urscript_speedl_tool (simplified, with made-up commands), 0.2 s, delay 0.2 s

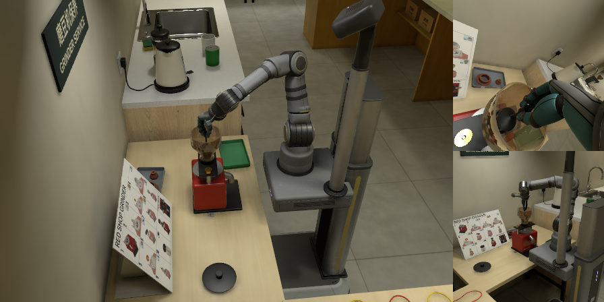R -88 917 1262, -2 100 0, -65 -1 76, 8, tips 13 30 105, 21 50 106, 5 51 105. Base. Camera 1252, -1 62 78, 100 1 0

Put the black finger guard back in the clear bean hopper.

speedl(in_tool([0.000, 0.000, 0.000, 0.00, 0.00, 0.00]), a=5)
rq_move(255)
set_thumb([-0.007, -0.010, 0.005])
set_index([0.000, 0.000, 0.000])
set_middle([0.000, 0.000, 0.000])
set_base([0.000, 0.000, 0.00])
